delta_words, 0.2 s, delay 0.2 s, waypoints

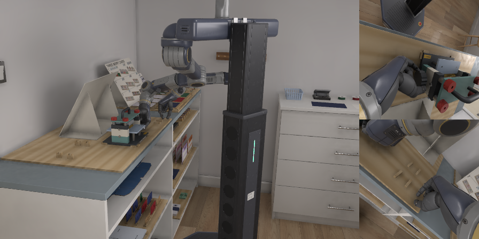R -74 545 1984, 0 100 0, -100 0 4, 2, tips 13 35 125, 16 60 126, 6 44 74, -10 40 66, -21 39 59. L -216 517 1735, -60 26 -75, -49 -87 9, 28, tips 13 -18 124, 15 -76 125, 6 -45 63, -10 -43 56, -22 -42 51. Base. Camera 569, 0 27 96, 100 -1 0

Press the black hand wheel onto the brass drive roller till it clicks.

R right 2 down 8 away 1 cw 1 open 6t501496501i499503501m500500500r500500500l500500500 L right 1 away 7 tipnear 1 cw 1 close 15t504459485i507543483m500500501r500500500l500500500 B500500500
